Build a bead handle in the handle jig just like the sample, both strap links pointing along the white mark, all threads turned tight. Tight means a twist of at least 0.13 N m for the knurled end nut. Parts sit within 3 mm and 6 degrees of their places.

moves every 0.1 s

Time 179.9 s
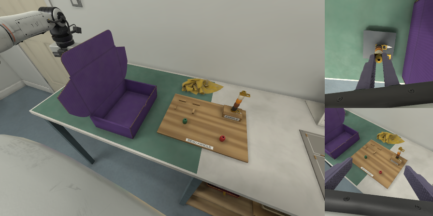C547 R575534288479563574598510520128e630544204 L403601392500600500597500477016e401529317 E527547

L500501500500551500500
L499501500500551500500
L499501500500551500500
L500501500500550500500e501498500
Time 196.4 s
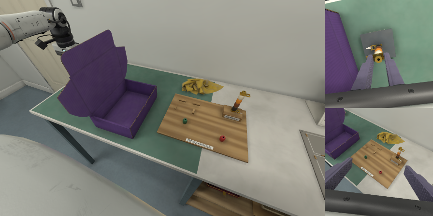C547 R575534288479564574598510520128e630544203 L403601392500600500406500534027e401528317 E527547

L499500500500490500500
hold
L500500500500500500473
hold
hold
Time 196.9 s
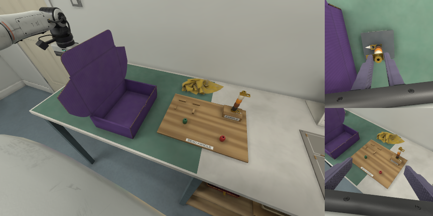C547 R575534288479563574598510520128e630544204 L403601392500600500405500531027e401528317 E527547

hold
hold
hold
L500500500500504500500
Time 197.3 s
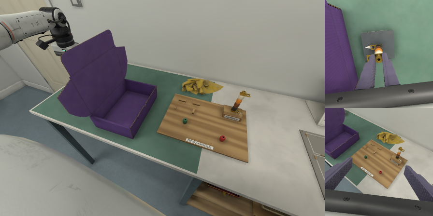C547 R575534288479563574598510520128e630544204 L403601392500600500405500531016e401528317 E527547

L500500500500521500500
L500500500500540500500
L500500500500549500500
L500500499500550500500
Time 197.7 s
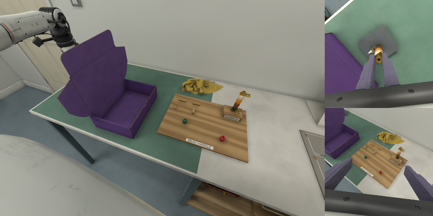C547 R575534288479563574598510520128e630544203 L403601392500600500439500579016e401528317 E527547

L500500499500550500500e500497500
L500500500500550500500
L500500500500550500500
L500500500500550500500
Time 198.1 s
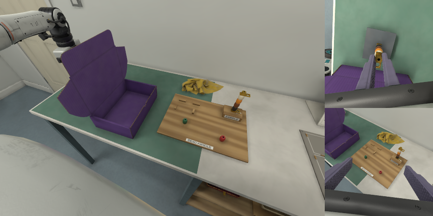C547 R575534288479564574598510520128e630544203 L403601392500600500511500599016e401528317 E527547

L500500500500550500500
L500500500500550500500
L500500500500550500500
L500500500500550500500
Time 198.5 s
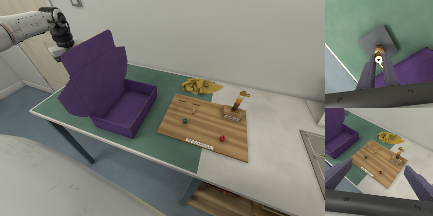C547 R575534288479563574598510520128e630544204 L403601392500600500576500565016e401529317 E527547

L500500500500550501500
L500500500500550501500
L499500500500550500500
L499500500500550500500
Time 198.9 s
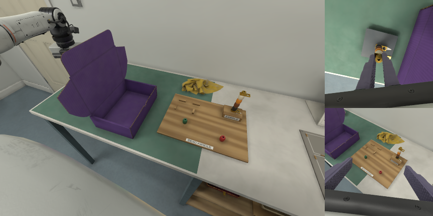C547 R575534288479563574598510520128e630544204 L403601392500600500600500494016e401530317 E527547

L499500499500549500500e500498500
L500500500500550501500
L500500500500550501500
L500500500500550500500
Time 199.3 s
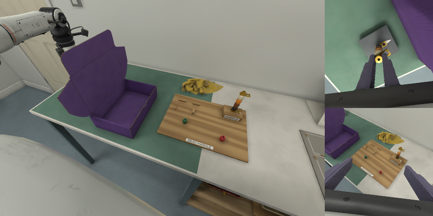C547 R575534288479564574598510520128e630544204 L403601392500600500568500427016e401529317 E527547

L499500500500550500500
L500500500500547500500
L500500500500529500500
hold
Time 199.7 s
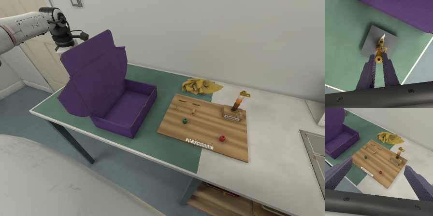C547 R575534288479563574598510520128e630544204 L403601392500600500521500402016e400530317 E527547

L500500500500501500500
hold
L500500500500500500511
hold
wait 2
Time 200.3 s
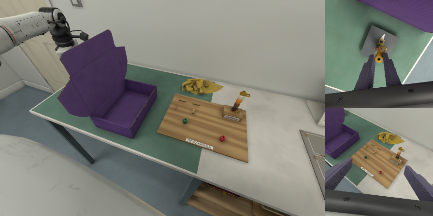C547 R575534288479563574598510520128e630544204 L403601392500600500521500402027e400530317 E527547

hold
hold
L500500500500497500500
L500500500500479500500
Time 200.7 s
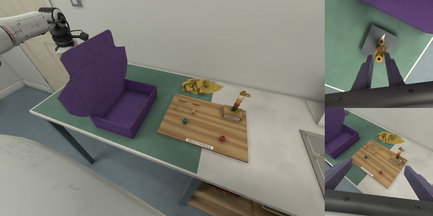C547 R575534288479563574598510520128e630544204 L403601392500600500527500404027e400530317 E527547

L500500500500460500500
L500500500500452500500e501496501
L500500500500450500500
L500499500500450500500
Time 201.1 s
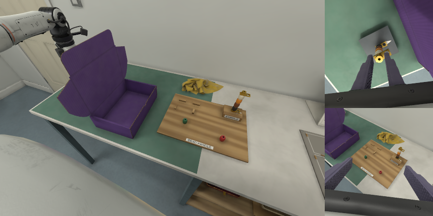C547 R575534288479563574598510520128e630544204 L403601392500600500584500446027e401529317 E527547

L500500500500450500500
L500500500500450500500
L500500500500450500500
L500500500500450500500
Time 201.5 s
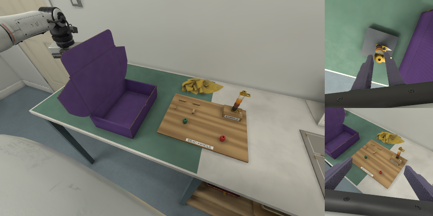C547 R575534288479563574598510520128e630544204 L403601392500600500598500519027e400529317 E527547

L500500500500450500500
L500500500500450500500
L500500500500450500500e501497501
L500500500500451500500
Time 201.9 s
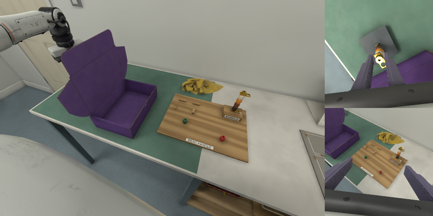C547 R575534288479563574598510520128e630544204 L403601392500600500558500581027e401529317 E527547

L500500500500451500500
L500500500500450500500
L500500500500450500500
L500500500500450500500
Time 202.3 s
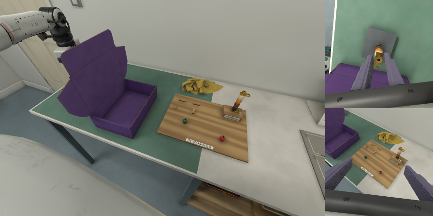C547 R575534288479564574598510520128e630544204 L403601392500600500486500599027e401528317 E527547

L500500500500450500500e501496500
L500500500499450500500
L501500500500450499500
L500501499500450500500
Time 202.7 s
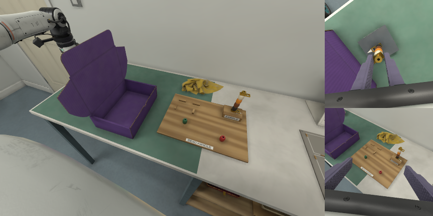C547 R575534288479564574598510520128e630544203 L403601392500600500422500562027e401528317 E527547

L499500499500454500500
L500500500500471500500
hold
hold
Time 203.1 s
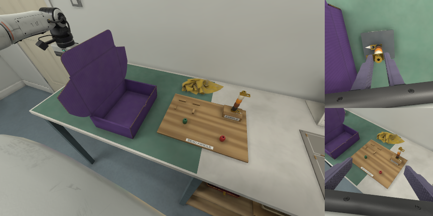C547 R575534288479564574598510520128e630544204 L403601392500600500405500531027e401528317 E527547

L500500500499500500473
hold
hold
hold
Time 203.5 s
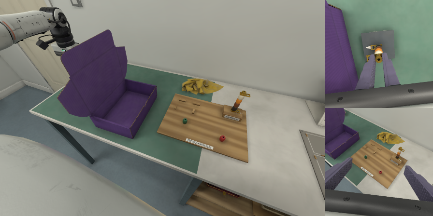C547 R575534288479563574598510520128e630544204 L403601392500600500405500531017e401528318 E527547

L500500500501504500500
L500500500500521500500
L500500500500540500500
L500500500500549500500
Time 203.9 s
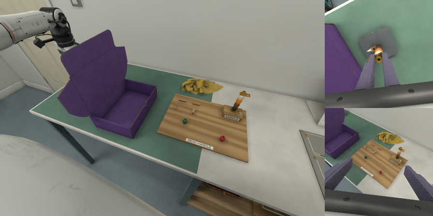C547 R575534288479564574598510520128e630544203 L403601392500600500425500567017e401528317 E527547

L499500500500550500500
L499500500500550500500
L500500500500550500500e500498499
L500500500500550500500
